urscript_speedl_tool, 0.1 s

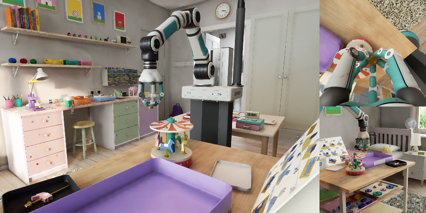R -43 124 877, -1 100 0, 82 0 57, 23, tips 0 -19 146, 18 -6 147, 11 16 147, -11 16 146, -19 -6 147. Base. Camera 362, 0 16 99, 100 1 0

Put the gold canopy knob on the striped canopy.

speedl(in_tool([-0.219, 0.037, 0.002, -0.03, 0.00, -0.18]), a=5)
rq_move(242)
set_thumb([0.000, 0.000, 0.000])
set_index([0.000, 0.000, 0.000])
set_middle([0.000, 0.000, 0.000])
set_ring([0.000, 0.000, 0.000])
set_little([0.000, 0.000, 0.000])
set_base([0.000, 0.000, 0.00])
